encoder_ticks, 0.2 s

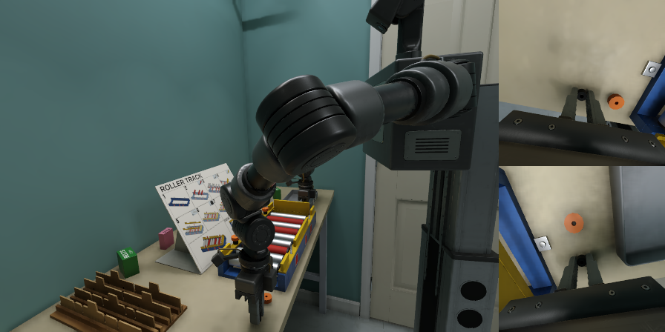R joints 79 40 -123 122 -58 -27 -4, 350 -277 15, 0 0 -100, -18 -98 0, 17. L joints 82 49 -122 101 -54 -12 -51, 447 375 15, 0 0 -100, -18 -98 0, 17. Torso joints 857. Base. Camera 327 861 452, 24 -95 -18, -97 -23 -5
2942,2503,649,3430,1384,1736,2008,17,2985,2601,664,3195,1437,1916,1470,17,857,0,0,2048

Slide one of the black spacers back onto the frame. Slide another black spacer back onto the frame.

2985,2511,657,3480,1346,1757,2055,11,3033,2622,676,3246,1388,1928,1500,11,857,0,0,2048
